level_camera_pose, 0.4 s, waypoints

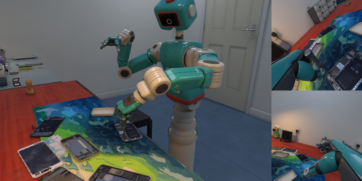R -112 110 933, -4 60 -80, -86 -43 -28, 63, tips 10 -8 81, 14 69 82, 3 70 83, -8 70 80, -19 69 68. L -39 276 570, -12 94 33, 98 5 21, 5, tips 11 -20 82, 11 -40 83, 4 -30 43, -6 -28 37, -14 -27 35. Camera 1108, 0 31 95, 100 1 0
R472528483496560420414457472063t500500500i500500500m500500500r500500500l500500500 L490569392488594533598505521005t500500500i500500500m500500500r500500500l500500500

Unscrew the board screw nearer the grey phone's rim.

R472528483495560420414457472063 L490569393480594527587505549000t501490497i501510496
